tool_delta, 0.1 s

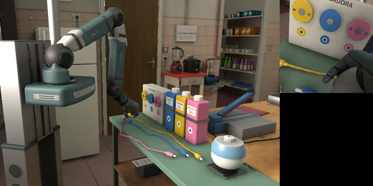R -48 442 1338, -11 91 39, 96 0 28, 17, tips 16 25 124, 15 69 125, 7 43 73. Base. Camera 488, 0 22 98, 100 -1 0

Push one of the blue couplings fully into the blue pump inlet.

R502501492500500500500t500500500i500501500m500500501 B500500500
